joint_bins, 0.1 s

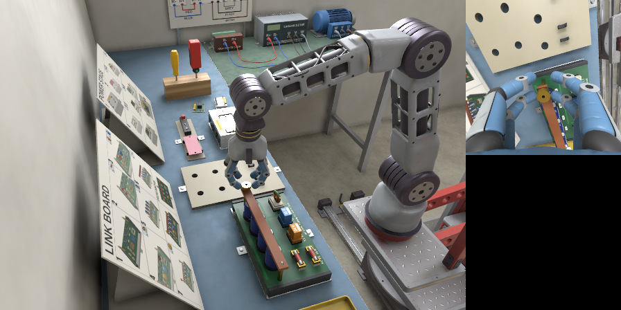R joints 4 12 95 -4 73 -168, 808 -48 101, -1 -7 -100, -97 25 0, 23, tips 18 -19 147, 18 20 147, -18 20 146, -18 -20 147. Torso joints 148. Base. Camera 1037 591 715, -23 -75 -62, -96 29 0

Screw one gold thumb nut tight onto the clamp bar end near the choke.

127 128 128 127 129 148 31 128 128 128 128 128 128 128 127 128 128 126 128 128 128 128 128
